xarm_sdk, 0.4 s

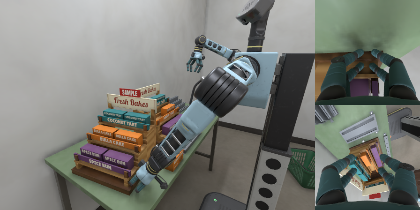R 441 -279 412, 9 23 -97, -93 37 0, 54, tips 18 -35 131, 19 35 131, -19 34 131, -19 -35 131. L 369 494 9, 57 4 -82, -7 100 0, 16, tips 19 16 131, 19 -16 131, -19 -16 131, -19 12 130. Base. Camera 4 895 532, 52 -80 -31, -84 -54 0
right.set_servo_cartesian([441.4, -279.2, 411.7, -180.0, 14.3, -111.9])
right.set_gripper_position(408)
right.move_thumb(18.3, -34.9, 130.5)
right.move_index(18.6, 34.8, 130.5)
right.move_middle(-18.6, 34.1, 130.5)
right.move_ring(-18.6, -34.6, 130.9)
left.set_servo_cartesian([369.4, 494.2, 8.9, 179.9, 34.8, -176.0])
left.set_gripper_position(119)
left.move_thumb(18.5, 15.9, 130.9)
left.move_index(18.6, -15.9, 131.0)
left.move_middle(-18.6, -16.1, 131.1)
left.move_ring(-18.6, 12.2, 130.0)
base.move(0.0, 0.0, 0.0)

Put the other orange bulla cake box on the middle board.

right.set_servo_cartesian([442.7, -278.6, 411.4, -180.0, 14.1, -111.9])
right.set_gripper_position(410)
right.move_thumb(18.3, -35.1, 130.5)
right.move_index(18.6, 35.2, 130.5)
right.move_middle(-18.6, 34.1, 130.6)
right.move_ring(-18.6, -34.8, 130.9)
left.set_servo_cartesian([386.4, 512.7, 9.2, 179.8, 35.1, -179.3])
left.set_gripper_position(123)
left.move_thumb(18.5, 16.1, 131.5)
left.move_index(18.6, -16.3, 131.1)
left.move_middle(-18.6, -15.3, 131.1)
left.move_ring(-18.6, 33.9, 134.3)
base.move(0.0, -0.1, 0.0)
